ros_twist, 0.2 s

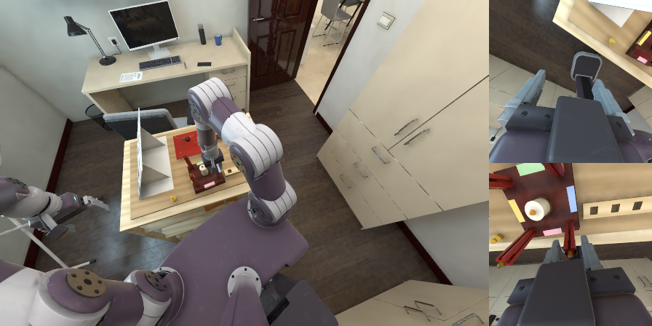R 403 -170 169, 0 1 -100, -23 -97 -1, 40. L 392 291 365, 0 0 -100, 0 -100 0, 94. Base. Head -38 60. Camera -5 -40 912, 39 -31 -87, -61 -79 0

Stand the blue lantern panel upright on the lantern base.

right_twist: {linear: {x: -0.001, y: 0.001, z: 0.104}, angular: {x: 0.00, y: 0.00, z: 0.00}}
right_gripper: {position: 0.040}
left_twist: {linear: {x: 0.000, y: 0.000, z: 0.000}, angular: {x: 0.00, y: 0.00, z: 0.00}}
left_gripper: {position: 0.094}
cmd_vel: {linear: {x: 0.000, y: 0.000}, angular: {z: 0.00}}
head: {pan: 0.00, tilt: 0.00}
